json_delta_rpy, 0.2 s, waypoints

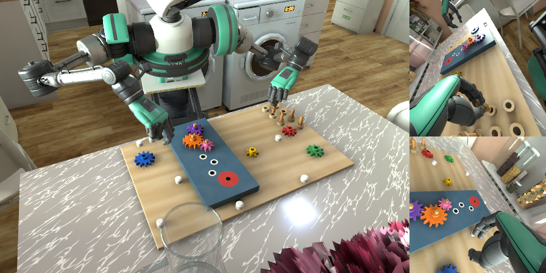R 521 -127 904, 0 0 -100, 71 71 0, 27, tips 15 26 124, 24 68 125, 6 68 125, -10 40 66, -21 39 60. L 372 334 854, 0 1 -100, -43 90 1, 2, tips 16 -39 123, 24 -56 125, 6 -57 125, -10 -40 62, -21 -40 56. Base. Camera 1172 -166 1447, -74 20 -65, 27 96 0

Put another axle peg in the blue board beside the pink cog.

{"right": {"position": {"x": 0.2, "y": 0.0, "z": -0.1}, "thumb": {"thumb_x": 0.2, "thumb_y": 0.2, "thumb_z": 0.0}, "index": {"index_x": 0.0, "index_y": 0.1, "index_z": 0.0}, "middle": {"middle_x": 0.0, "middle_y": -0.4, "middle_z": 0.0}, "ring": {"ring_x": -0.1, "ring_y": -0.7, "ring_z": -0.7}, "little": {"little_x": -0.6, "little_y": 0.0, "little_z": -0.7}}, "left": {"position": {"x": 8.5, "y": -14.9, "z": 35.6}, "rotation": {"roll": -0.5, "pitch": 0.2, "yaw": 0.5}, "grip": 0.00, "thumb": {"thumb_x": 1.0, "thumb_y": -9.0, "thumb_z": -3.0}, "index": {"index_x": -2.1, "index_y": 6.8, "index_z": -2.0}, "middle": {"middle_x": -0.3, "middle_y": 5.9, "middle_z": -3.0}, "ring": {"ring_x": 0.0, "ring_y": 0.0, "ring_z": -2.1}, "little": {"little_x": 0.0, "little_y": 0.0, "little_z": -2.0}}, "base": {"forward": 0.0, "left": 0.1, "turn_left": 0.0}}
